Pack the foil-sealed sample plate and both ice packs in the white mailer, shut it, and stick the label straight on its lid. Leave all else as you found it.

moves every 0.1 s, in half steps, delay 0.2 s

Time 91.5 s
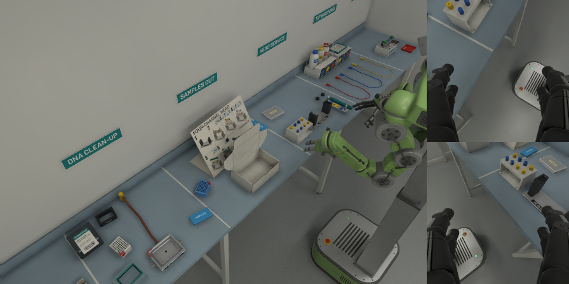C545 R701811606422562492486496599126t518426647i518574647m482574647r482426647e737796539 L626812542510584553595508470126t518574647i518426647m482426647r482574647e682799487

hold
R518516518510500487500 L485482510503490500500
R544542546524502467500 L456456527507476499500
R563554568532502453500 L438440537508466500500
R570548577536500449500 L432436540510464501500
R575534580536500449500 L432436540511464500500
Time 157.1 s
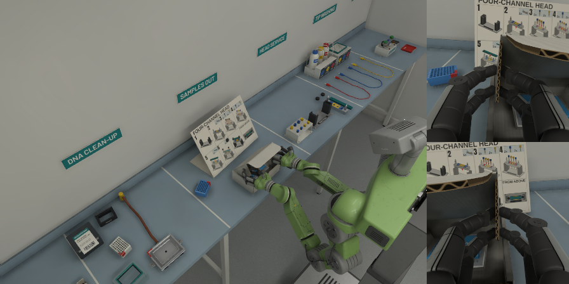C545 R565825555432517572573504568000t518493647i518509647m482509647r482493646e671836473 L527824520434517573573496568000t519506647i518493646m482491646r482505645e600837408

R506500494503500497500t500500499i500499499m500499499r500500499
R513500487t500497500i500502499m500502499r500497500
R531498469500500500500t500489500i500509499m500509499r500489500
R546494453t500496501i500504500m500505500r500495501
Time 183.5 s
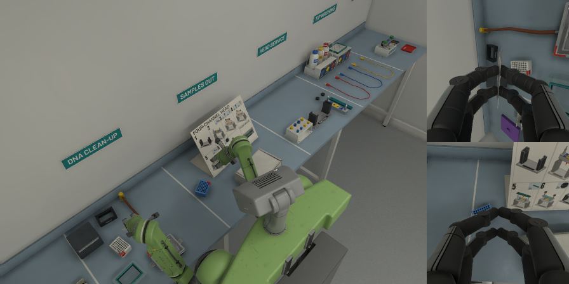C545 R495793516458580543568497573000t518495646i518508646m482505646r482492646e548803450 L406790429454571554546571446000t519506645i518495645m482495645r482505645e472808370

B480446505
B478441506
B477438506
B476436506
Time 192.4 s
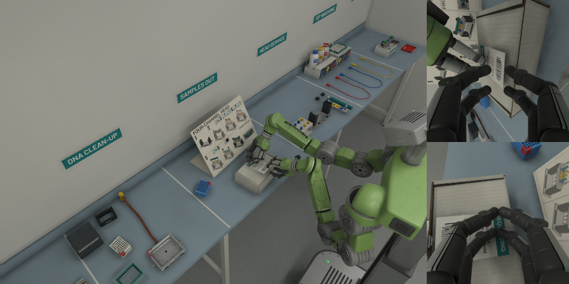C545 R537829544452578461432495574000t518495647i518508647m482505646r482491646e628798524 L562825526440562551547579460020t518518646i518482646m482482646r482518646e614825430

hold
R503506500 L493496501499500499500
R507490504 L483490506497500494500
R531486537497500500500 L456484524493500490500
R557486570497500503500 L431478541489500486500
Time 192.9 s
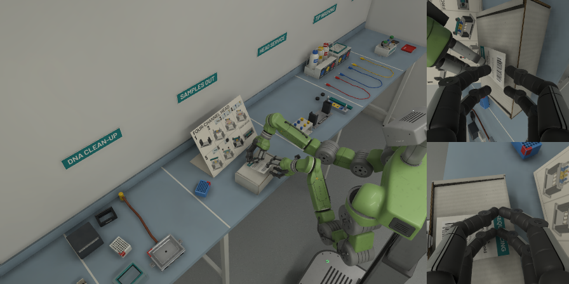C545 R537829544452579461432496573000t518495647i518508647m482505647r482492646e628797525 L561825527441562551547578459020t518518646i518482646m482482646r482518646e614824432

R567496580496500504500 L421488557489500489500
R558504572 L420506564491500492500
R537520545499500501500 L425520561494500492500
R517530517 L437526550497500494500
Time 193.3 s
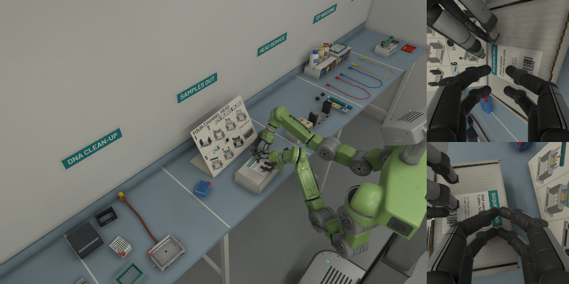C545 R548828558451577459433496574000t518495647i518508647m482505647r482491647e634796532 L546823537446571545554570454020t518518646i518482646m482482646r482518646e603815448

R506524500 L461536529
L487542507500500500500
R504524499 L518532484
L545516466
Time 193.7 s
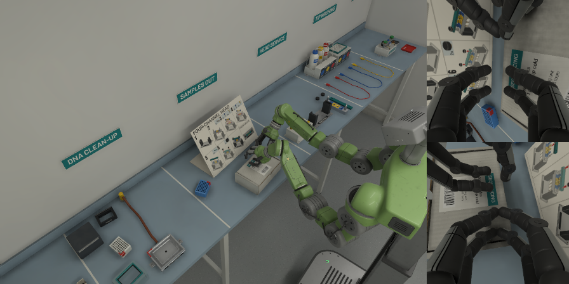C545 R551829562450576459433495574000t518495647i518508647m482505646r482492646e635796534 L535829546449574543557567452020t518518646i518482646m482482646r482518646e598812454

L558514453r500504501
L561512450t500504502r500506502
L559512452t500505502r500507502
L556508454r500508502
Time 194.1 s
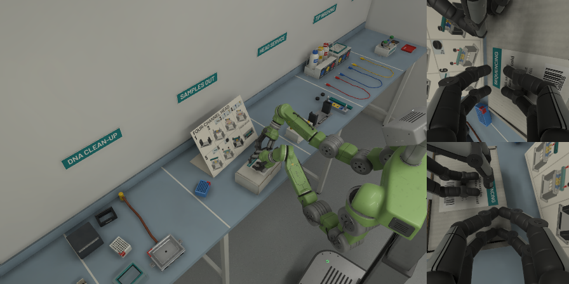C545 R551829562450576459433495574000t518495647i518508647m482505646r482492646e635796534 L544831538449574544556568452017t518515645i518482646m482482646r482513645e604817445

L541482470t500506502r500508502
L520458494r500508502
L482462535t500501500r500503501
L449484568t500498500r500498500
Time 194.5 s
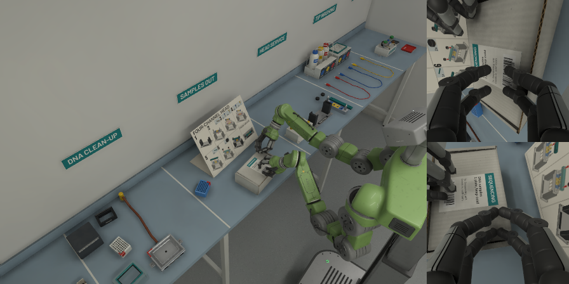C545 R551829562450576459433495574000t518495647i518508647m482505646r482492646e635796534 L554828530449574544556567452021t518520647i518482646m482482646r482520647e608818440

L431494584t500498499
L431498581r500497499
L448512555
L470526530
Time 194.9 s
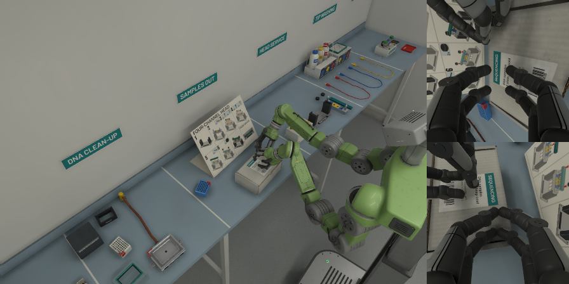C545 R551829562450576459433495574000t518495647i518508647m482505646r482491646e635796534 L543824545449575543557567452020t518518647i518482646m482482646r482519647e600810455

L489536511
L504534499
L528524477
L548516460t500502501
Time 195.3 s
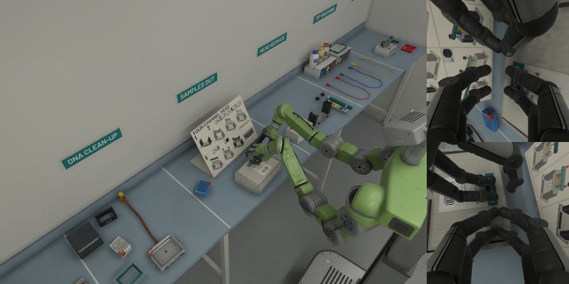C545 R551829562450576459433495574000t518495647i518508647m482505646r482491646e635796534 L537830550449574543557567452019t518517646i518482646m482482646r482518646e599810457

L556514452r500505502
L559512452t500505502r500507502
L559512452r500508502
L558506453t500506502r500509502
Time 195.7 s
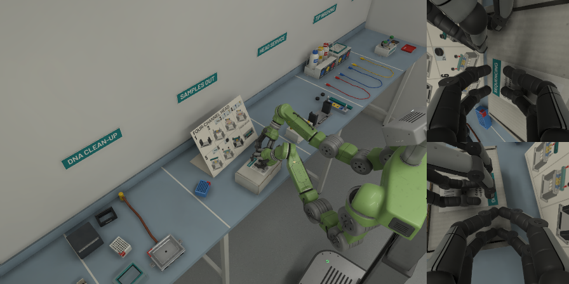C545 R551829562450576459433495574000t518495647i518508647m482505646r482492646e635796534 L547831542448574544556568452016t518515645i518482646m482482646r482513645e605816447

L538480462t500507502r500510502
R506520500 L515452470t500509502i500497500m500497500r500511502
R504496501 L493444465497504497500t500509500i500492500m500492500r500511500
R507470501499502499500 L480456452496506496500t500501499i500496500m500496500r500501499
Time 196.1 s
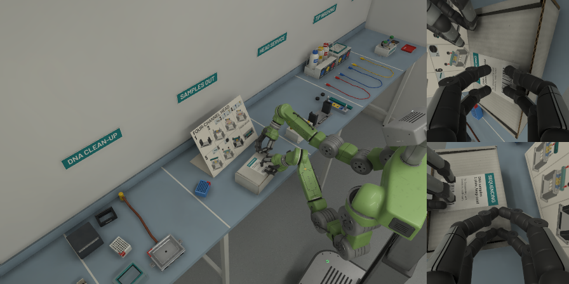C545 R551829562450576459433495574000t518495647i518508647m482505646r482492646e635796534 L556828533449574544556567452022t518520647i518482646m482482646r482521647e609817441

R521448507499510501500t500497500i500501500m500503500r500498500 L476460445496506496500t500503499i500493500m500493500r500503499
R540440514497520500500t500498500i500499500m500502500r500501500 L477458441496508496500m500496501r500501500
R548442517497524500500t500492500i500505500m500508500r500495500 L477458438496508496500t500508500i500491500m500491500r500507500
R550446518496524501500t500497500i500501500m500503500r500499500 L476462439496506496500t500503500i500497500m500497500r500502500
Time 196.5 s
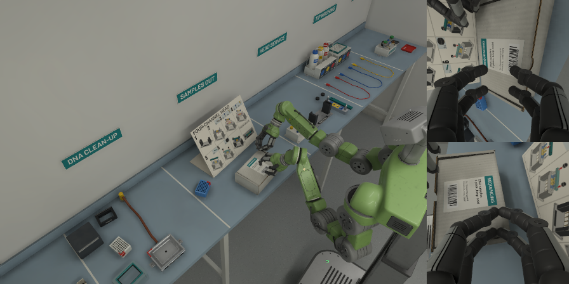C545 R554823564448576461437496577000t518494647i518509647m482506647r482491647e639795533 L552818523453576544556565448034t518526647i518475646m482475646r482526647e607814437

R547450521494522500500t500493500i500506500m500507500r500494500 L474464444496506496500t500506500i500493500m500493500r500506500
R547450524496522499500t500498500i500502500m500502500r500498500 L473464445496506496500t500502500i500497500m500497500r500503500
R545450522497524500500t500493500i500507500m500507500r500493500 L473464442496506496500t500507500i500492500m500492500r500508500
R544452521497522500500t500490500i500511500m500511500r500489500 L476464445496506496500t500511500i500488500m500488500r500512500
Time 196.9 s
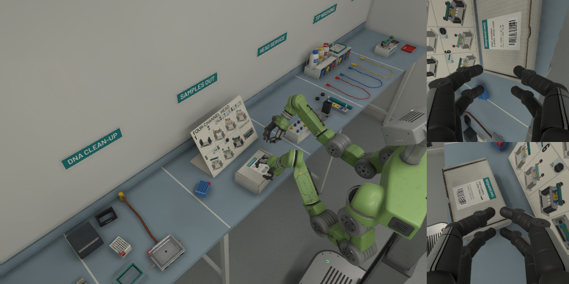C545 R564811569441575469452498587009t518487647i518512647m482512647r482487647e646794533 L547810510458579545554561443048t518532647i518468646m482468647r482531647e604810433

R528468511497514500500t500485500i500516500m500516500r500485500 L487478465t500516500i500484500m500484500r500516500
Rt500483500i500518500m500518500r500482500 L497492486499502501500t500517500i500482500m500482500r500518500
R501500499t500482500i500518500m500519500r500482500 Lt500518500i500482500m500482500r500518500
Rt500482500i500518500m500519500r500481500 Lt500517500i500482500m500482500r500518500
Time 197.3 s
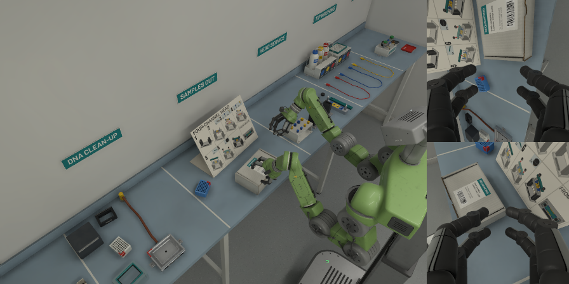C545 R572803573437574476464500593035t518474647i518525647m482525647r482475647e650793532 L543804502461581544554559440075t518546647i518454647m482455647r482545647e602807430

Rt500483500i500519500m500519500r500481500 L500500500t500519500i500482500m500482500r500518500
Rt500483500i500519500m500519500r500481500 Lt500511501i500486500m500486500r500514500
Rt500483499i500519499m500518499r500482499 Lt500507500
Rt500485499i500518499m500518499r500482499 Lt500503500m500497500
